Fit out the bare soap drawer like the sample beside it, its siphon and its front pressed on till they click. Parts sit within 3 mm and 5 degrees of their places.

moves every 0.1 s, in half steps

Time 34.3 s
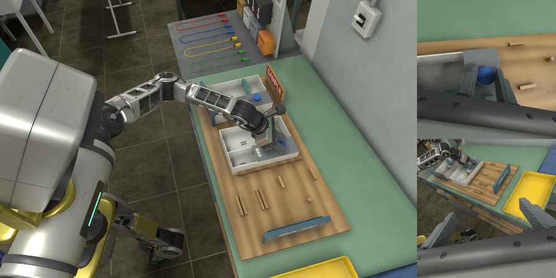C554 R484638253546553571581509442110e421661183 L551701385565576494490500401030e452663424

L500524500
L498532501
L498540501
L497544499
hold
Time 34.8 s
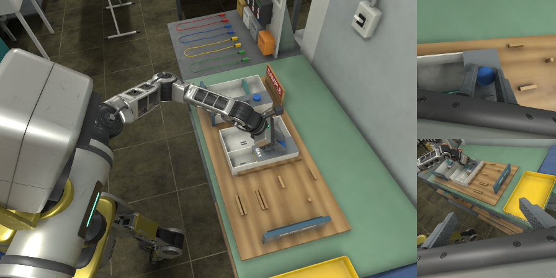C554 R484638253546553572581509442110e421661183 L551702385567574493490500401030e451663424

hold
L497534499
L497524499e508498497
L497512499
L497500499
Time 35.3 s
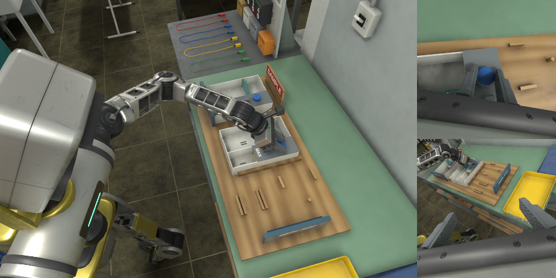C554 R484638253546553571581509442110e421662183 L551702385565575494490501401030e452662424

L500494500
L500490500
L500488500
hold
hold
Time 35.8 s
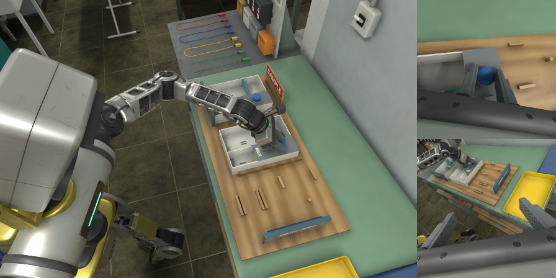C554 R484638253546553571581509442110e421661183 L551700385564576493490500401030e453662424

hold
L499502498
L499506498500500500516
L499508498
hold
hold
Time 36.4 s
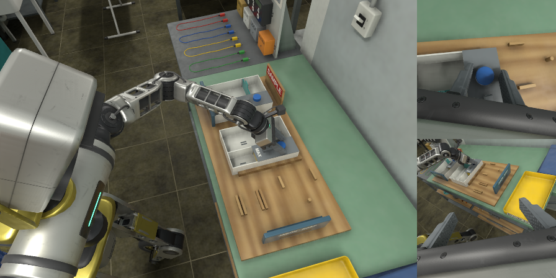C554 R484638253546553571581509442110e421661183 L551701385564576493490500401046e453662424

L501500502
L501490502
L500476500500500500506
L499458490
L500446475500498500500
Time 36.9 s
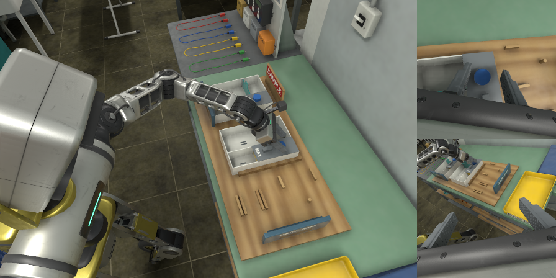C554 R484638253546553571581509442110e421661183 L551696384564576493490500401052e453661424

L501462442500492500500
L500484411500486500497
L500498396501484502500
L501502394501484502500
L499504394500486500500
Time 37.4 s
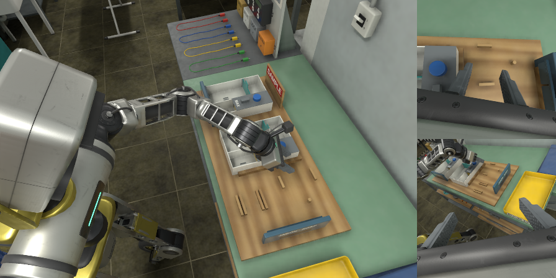C554 R484638253546553571581509442110e421661183 L551691358564577502503500400049e467668411

L499506394500486500496
L499506394500486500500e554514413
L499506394499486503500e556492419
L499506394499486503500e558470423
L500504396500486500500e553460422
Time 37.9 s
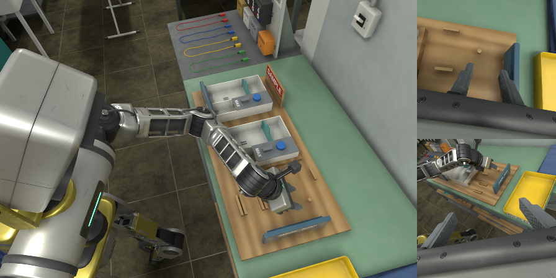C554 R484638253546553571581509442110e421661183 L550693329562577511516500401045e482669388

L498504410500488500500e544458427
L498504427500490500500e533462437
L499502449498492501500e520474455
L499502468e512484473
L500502487
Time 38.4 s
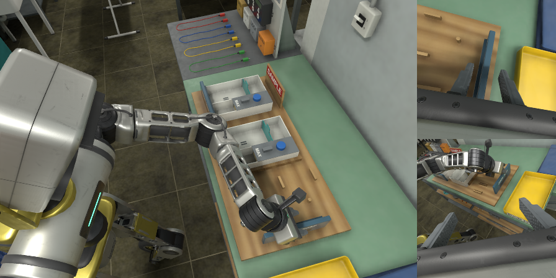C554 R484638253546553571581509442110e421661183 L550694314562577515524500403045e490660373

L501500496500500500500
hold
L500500500
L501502502500500500492
L501508502
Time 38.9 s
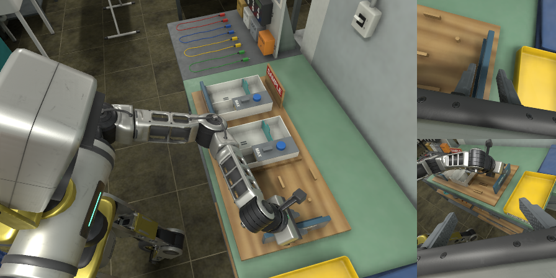C554 R484638253546553571581509442110e421661183 L550694314562577515524500403037e490660372

L501516502500500500490e501494504
L501526502e502490506
L501532502e502490506
L499528503e501498504
L500518500
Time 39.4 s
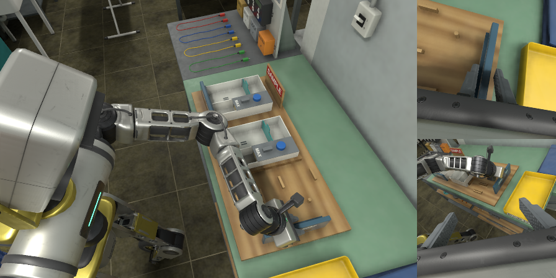C554 R484638253546553571581509442110e421661183 L550700315562577515524500403028e491659374

L500508500
hold
L500500500
L499500498500500500472
hold
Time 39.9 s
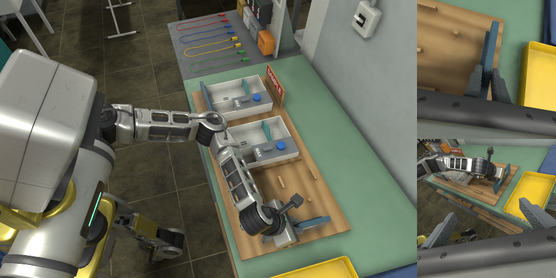C554 R484638253546553571581509442110e421661183 L550701315562577515524500403013e490659374

L500500500
hold
hold
L500492500
L500480500
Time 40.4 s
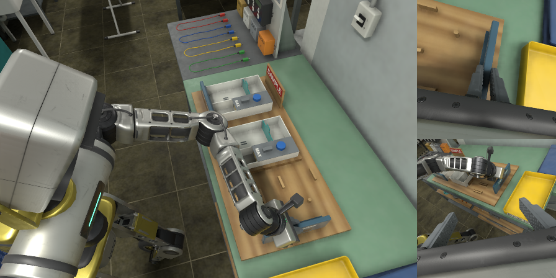C554 R484638253546553571581509442110e421661183 L550700315561577515524500403013e490659374

L500460500
L500446500
L500436500
L499432503
L492444513500508500500
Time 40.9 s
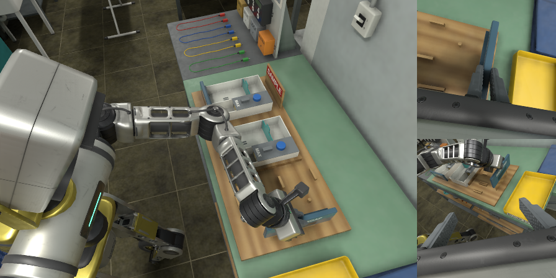C554 R484638253546553571581509442110e421661183 L550686315562577515524500403013e492652374

L484464527500518500500
L475484543500526500500
L465496551500532500500
L462502556500536500500
L460502556500536500500
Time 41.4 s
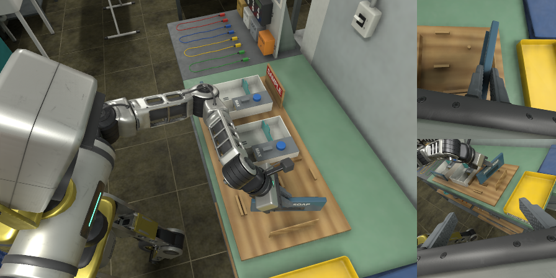C554 R484638253546553572581509442110e421661183 L543681326564577499499500400013e486651395

L460502556500536500500
L460502556502536499500
L460502556502536499500
L460502554500536500500
L460502556501536502500
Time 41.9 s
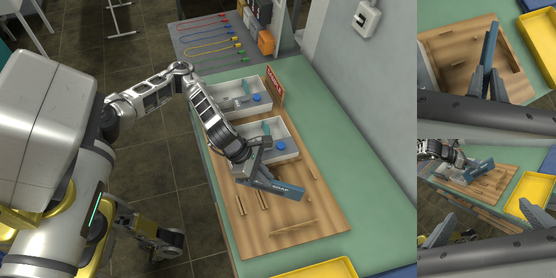C554 R484638253546553572581509442110e421661183 L532682341560577478465500406013e468648418

L460502556501536502500
L459502557500536500500
L459502557500536500500
L459502557500536500500
L459502557500536500500
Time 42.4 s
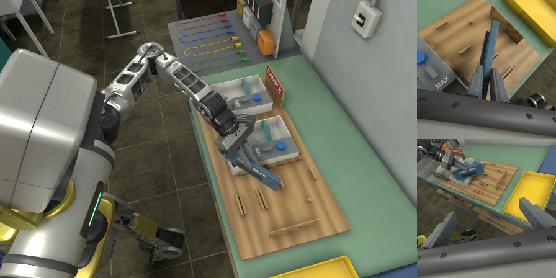C554 R484638253546553572581509442110e421661183 L519683359547577457433500426013e445640433

L457502558502536499500
L457502558502536499500
L457502560500538500500
L457502558501538502500
L458506555500536500500
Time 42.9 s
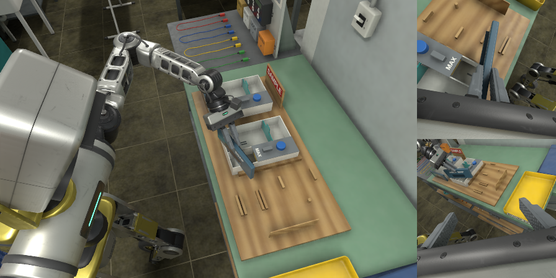C554 R484638253546553571581509442110e421661183 L508683373532578446414500449013e427632436

L461508552500536500500
L465512546500532500500
L471516538500526500500
L480514526500518500500
L486510515500512500500
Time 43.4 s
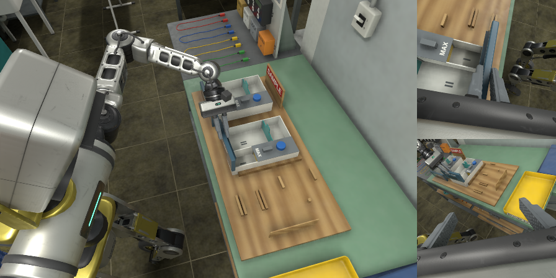C554 R484638253546553571581509442110e421661183 L500687385516577439403500474013e422630437

hold
hold
hold
L497506499
L493514498500502500500
L496520499
